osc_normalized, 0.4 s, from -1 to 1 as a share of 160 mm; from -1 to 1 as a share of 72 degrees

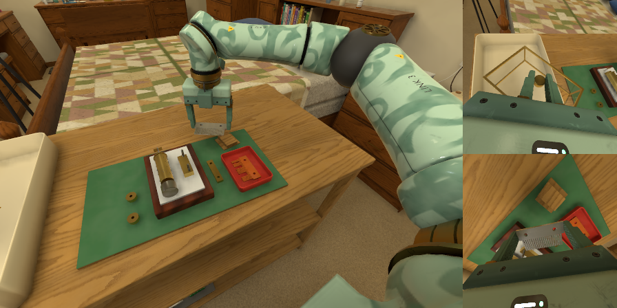R 603 -216 913, 1 0 -100, -58 -81 0, 89. L 608 324 993, 74 -36 -57, -44 -90 0, 21. Base. Head -31 45. Camera 204 -42 1226, 60 -37 -71, -52 -86 0

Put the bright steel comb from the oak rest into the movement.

[-0.205, 0.468, 0.028, -0.001, 0.000, -0.540, -0.46, 0.000, 0.000, 0.000, 0.000, 0.000, 0.000, 1.00, 0.000, 0.000, 0.000, 0.000, 0.000]
